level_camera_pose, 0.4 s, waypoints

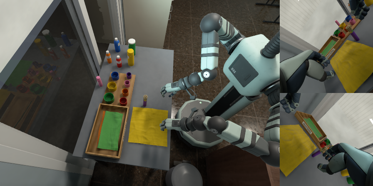R 171 807 448, -15 99 0, -99 -15 3, 24, tips 13 21 104, 18 58 105, 3 57 105, -11 58 102. L 156 809 260, -14 99 3, 98 14 -17, 24, tips 13 -21 104, 17 -57 105, 3 -58 105, -10 -58 103. Base. Camera 971, 1 87 50, 100 -1 0
R543702362485599500401485503024t500500500i500500500m500500500r500500500 L539702315486599503598514483024t500500500i500500500m500500500r500500500 B500500500

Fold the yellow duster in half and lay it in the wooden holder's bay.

R542703362486599501401486503025t500499500m500499500 L538703315486599503598514484025t500501500 B428517527
